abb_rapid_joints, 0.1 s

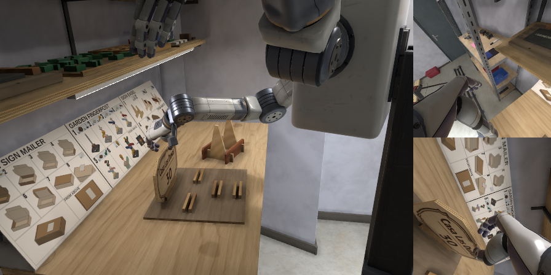R joints 45 3 -63 81 -6 -85 22, 614 4 1069, 25 -52 -82, 90 44 0, 32, tips 15 23 124, 24 70 125, 7 70 125, -10 40 66, -22 39 60. L joints 9 136 31 134 -57 102 -23, 313 309 1455, 29 -6 -96, 21 -97 12, 96, tips 15 12 123, 21 -106 124, 4 -106 125, -13 -107 122, -28 -104 102. Torso joints 930. Base. Camera -92 738 1488, 54 -76 -36, -83 -56 -5
T_ROB_R: MoveAbsJ [44.8,3.1,-62.5,81.2,-5.7,-84.5,21.7], vmax, fine, tool0;
T_ROB_R: g_MoveTo 31.6;
T_ROB_R: Set_thumb [15.1,23.3,124.1];
T_ROB_R: Set_index [23.9,70.4,125.1];
T_ROB_R: Set_middle [6.5,69.5,125.1];
T_ROB_R: Set_ring [-10.0,40.3,65.8];
T_ROB_R: Set_little [-21.6,38.9,59.6];
T_ROB_L: MoveAbsJ [8.6,136.4,31.2,134.3,-56.8,101.7,-23.0], vmax, fine, tool0;
T_ROB_L: g_MoveTo 96.0;
T_ROB_L: Set_thumb [15.1,12.0,123.1];
T_ROB_L: Set_index [21.1,-105.6,124.2];
T_ROB_L: Set_middle [4.0,-106.2,125.3];
T_ROB_L: Set_ring [-12.5,-106.9,121.5];
T_ROB_L: Set_little [-28.1,-104.4,102.2];
Set_torso [929.8];
Set_base [0.0,0.0,0.0];

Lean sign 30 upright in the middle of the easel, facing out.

T_ROB_R: MoveAbsJ [43.9,4.1,-63.9,78.6,-6.0,-80.8,23.6], vmax, fine, tool0;
T_ROB_R: g_MoveTo 24.9;
T_ROB_R: Set_thumb [15.1,26.3,124.1];
T_ROB_R: Set_index [23.9,66.4,125.1];
T_ROB_R: Set_middle [6.5,64.5,125.1];
T_ROB_R: Set_ring [-10.0,40.4,65.0];
T_ROB_R: Set_little [-21.1,39.2,59.7];
T_ROB_L: MoveAbsJ [8.7,136.5,31.2,134.3,-56.7,101.7,-22.9], vmax, fine, tool0;
T_ROB_L: Set_thumb [15.0,12.0,123.1];
Set_base [-0.1,0.2,0.0];
